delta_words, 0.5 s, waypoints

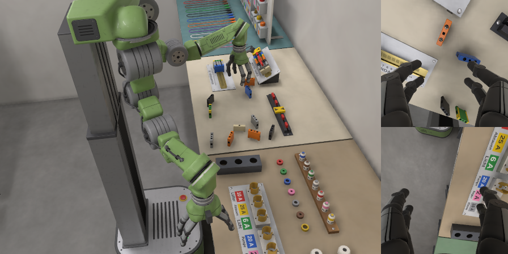R -22 915 603, 0 100 0, 95 0 30, 126, tips 18 -74 147, 18 74 147, -18 74 147, -18 -74 147. L 165 973 1487, 0 100 1, 52 1 -85, 85, tips 19 50 146, 18 -51 147, -18 -49 147, -18 49 147. Base. Camera 1057, -5 65 76, 100 7 0

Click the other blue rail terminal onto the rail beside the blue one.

R right 0 tipaway 0i500500500m500500500r500500500 L right 28 down 7 near 47 cw 13 close 1t500501500i500501500m500500500r500501500 B500500500
